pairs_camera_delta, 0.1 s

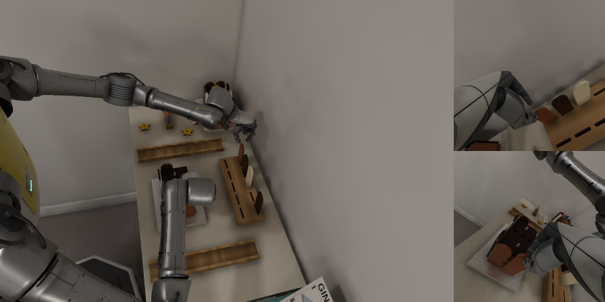R -131 157 1098, -9 62 78, -24 -77 59, 0, tips 18 43 133, 19 59 134, 7 49 68, -11 47 60. L 66 -45 1279, -7 65 75, -97 14 -22, 9, tips 16 -33 134, 17 -68 136, 7 -47 80, -11 -43 71. Base. Camera 1105, 8 -65 -75

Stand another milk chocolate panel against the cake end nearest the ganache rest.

R: position x=-2 y=-1 z=+5 rotation rx=-0.2 ry=+0.6 rz=+0.5 thumb thumb_x=+5 thumb_y=+27 thumb_z=-13 index index_x=+5 index_y=-27 index_z=-14 middle middle_x=+0 middle_y=-1 middle_z=+0 ring ring_x=+0 ring_y=+0 ring_z=+0 | L: position x=+0 y=+0 z=+0 grip=+1 thumb thumb_x=+0 thumb_y=+0 thumb_z=+1 index index_x=+0 index_y=+0 index_z=+0 middle middle_x=+0 middle_y=+0 middle_z=+0 ring ring_x=+0 ring_y=+0 ring_z=+0 | base forward=+0 left=+0 turn_left=+0.0
